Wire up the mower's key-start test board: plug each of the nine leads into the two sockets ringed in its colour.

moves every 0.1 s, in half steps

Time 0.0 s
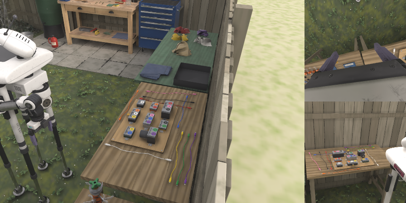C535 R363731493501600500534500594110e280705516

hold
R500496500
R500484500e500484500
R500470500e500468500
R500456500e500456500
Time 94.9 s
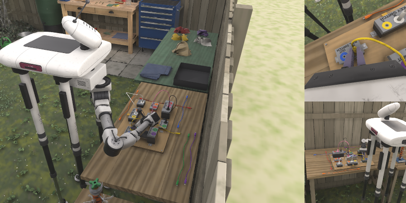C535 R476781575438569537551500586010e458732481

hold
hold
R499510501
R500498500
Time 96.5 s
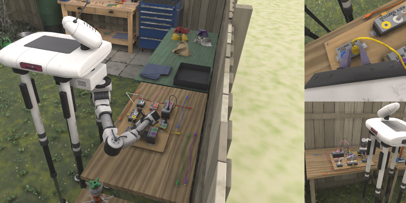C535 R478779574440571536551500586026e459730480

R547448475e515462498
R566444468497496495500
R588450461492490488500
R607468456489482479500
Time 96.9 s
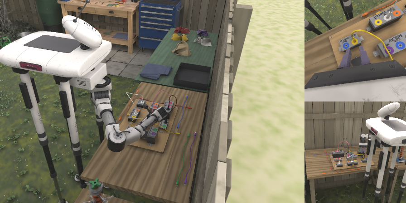C535 R491768568442574533549500587026e464722481

R616484454485476468500
R621494458483470458500e558454525
R623496465482464451500e555448525
R624494484481462446500e555452528
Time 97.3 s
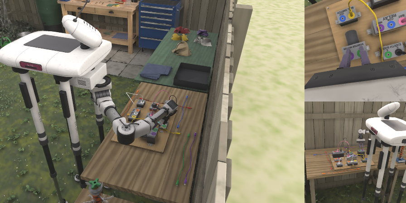C535 R515765560459590514530499595026e476713486

R624494511484462443500e556466534
R618506533490460443500e550478534
R606538546494460441500
R595568550497462444500
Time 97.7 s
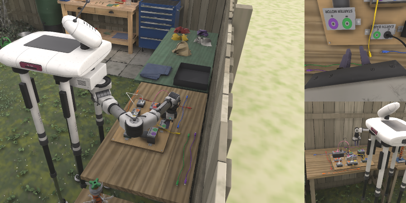C535 R538767565494600500503500600026e486709493

R586584550501466448500
R573584547505470456500e511550512
R557572538505476467500e508546512
R540554527504484477500e506534511
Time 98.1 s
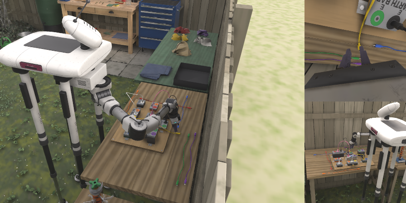C535 R554782574524597504483500598026e489718496

R528540520
R516526512
hold
R500504503
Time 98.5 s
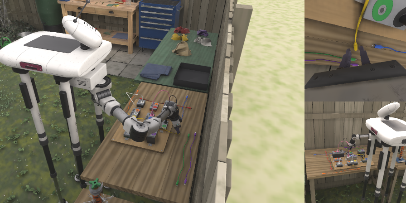C535 R558788577528596506479500598026e491721498

hold
hold
R501502501500510500500
R503504503500520500500
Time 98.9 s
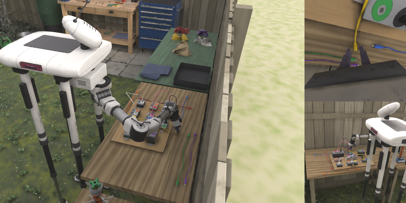C535 R558788577529596505482500598026e491722498

R506504503500524500500
R504506501500522500500
R501514501500516500500
R500522500
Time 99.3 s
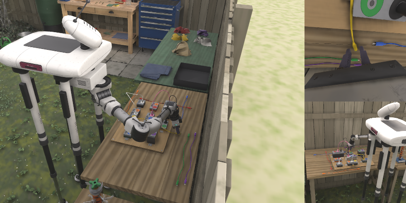C535 R559790577529596501496500600026e493724500

R500522500e503506505
R500516500500500500474
R500508500
hold
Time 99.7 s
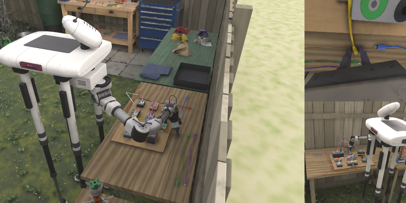C535 R559793577529596501497500600025e493725501

hold
hold
hold
R500498500
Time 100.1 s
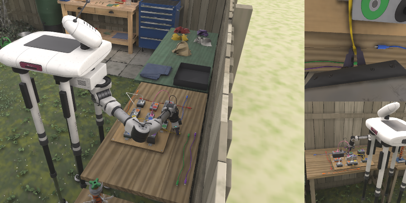C535 R559794577529596501497500600011e493725501

R501484493
R503464484500498500500
R507440474499490504500
R508422467498478511500e490448481
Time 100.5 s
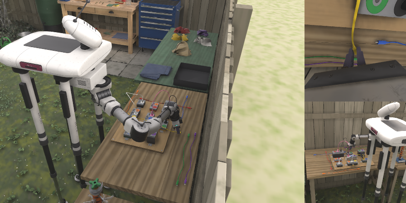C535 R559789575529596501496500600011e492722499

R509402457497466519500e492432482
R507390453496458523500e497430492
R498382460492450527500
R483380468490446529500
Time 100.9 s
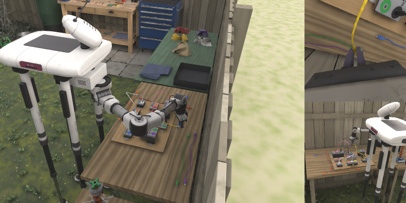C535 R560765566513599504467500594011e491708497

R460390485486442528500e512430516
R441396501483442528500e513426522
R418412520479440527500e513422528
R404426535477440525500e509410532
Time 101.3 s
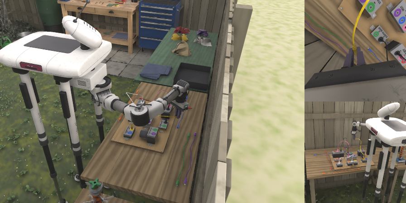C535 R549744565494600494432500573011e493693500

R396444547476442521500e512420538
R392454551473442519500e518436546
R390460554470442516500e526450552
R391460556470442513500e529452561
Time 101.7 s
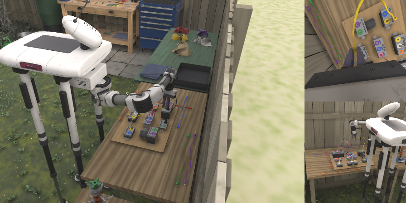C535 R527733575489595472408501539011e496679509

R391464556469442510500e531452573
R391468556469442507500e532452585
R390478557468442503500e535454601
R389488562467442500500e537456621
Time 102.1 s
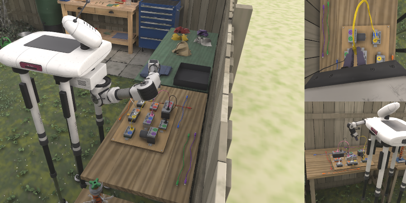C535 R505727586501586449400501499011e502669525

R390504563469442496500e537462645
R394520561468444493500e531470667
R403542558471444490500e522484686
R413562556472444489500
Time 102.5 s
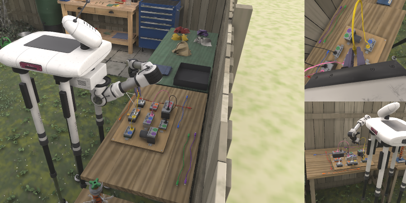C535 R486728597524574437407500464011e508663558

R433586548474444484500
R457604539475444483500
R482618527481446483500e477576673
R500622518483450483500e462566651
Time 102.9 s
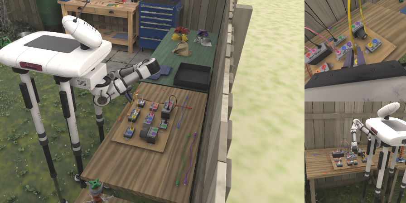C535 R474750606560555442431500428011e505673598

R510606509489460485500e458552616
R513584506491470489500e455534589
R513560504497482495500e472522553
R511542502e487520526
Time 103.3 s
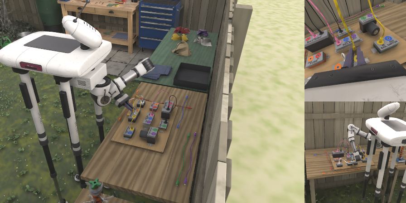C535 R476768608577545454449500414011e497682618

R506522500
hold
hold
hold
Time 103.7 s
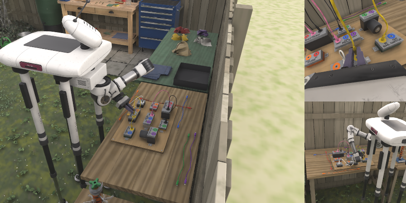C535 R477771608577545455449501414011e497684619

hold
R501512501495500493500
R502522504492500491500
R500524503494500492500
